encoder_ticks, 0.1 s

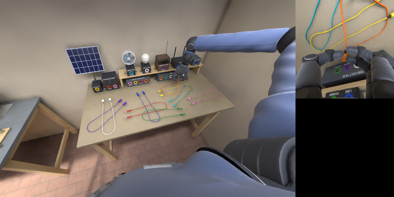R joints 106 59 -120 98 -66 -4 64, 799 -516 944, 19 -5 -98, 45 89 4, 5, tips 0 -14 158, 15 13 160, -15 14 160. Torso joints 749. Base. Head -15 49. Camera 132 -29 1562, 63 -16 -76, -26 -97 0
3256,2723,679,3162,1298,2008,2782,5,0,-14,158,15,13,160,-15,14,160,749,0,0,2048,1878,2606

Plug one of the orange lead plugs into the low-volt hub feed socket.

3259,2685,669,3178,1333,2039,2620,0,0,-6,153,15,7,157,-15,6,156,749,0,0,2048,1879,2606
